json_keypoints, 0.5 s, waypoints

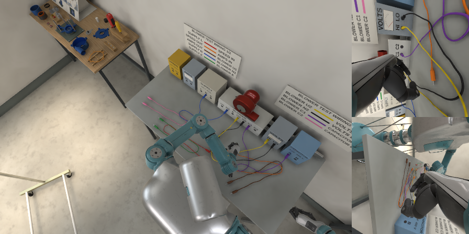R 378 -422 138, 58 27 -77, -42 91 0, 13, tips 17 27 106, 18 66 108, 7 44 74. L 414 56 71, 14 63 -77, -98 22 0, 13, tips 17 -28 106, 17 -67 108, 6 -44 74. Base. Camera 24 -63 1358, 23 35 -91, 69 -72 -11
{"right": {"points": [308.1, -454.5, 229.7, 384.8, -436.8, 137.7, 371.0, -407.2, 137.7], "thumb": [17.4, 27.3, 106.3], "index": [17.7, 66.2, 107.6], "middle": [6.6, 43.8, 74.2]}, "left": {"points": [397.1, -19.8, 163.2, 398.1, 59.2, 71.3, 430.0, 52.1, 71.4], "thumb": [17.2, -27.5, 106.0], "index": [17.2, -66.8, 107.9], "middle": [6.0, -43.7, 74.3]}, "base": [0.0, 0.0, 0.000]}

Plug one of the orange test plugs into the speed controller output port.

{"right": {"points": [307.9, -454.7, 229.5, 384.7, -437.1, 137.5, 370.9, -407.1, 137.6], "thumb": [17.4, 27.1, 106.4], "index": [17.2, 67.0, 108.1], "middle": [6.6, 43.9, 74.4]}, "left": {"points": [431.6, -17.8, 154.1, 393.0, 51.4, 62.5, 424.7, 61.2, 62.5], "thumb": [17.1, -27.4, 106.1], "index": [17.3, -67.3, 107.4], "middle": [6.0, -43.9, 74.5]}, "base": [0.2, 0.0, 0.000]}
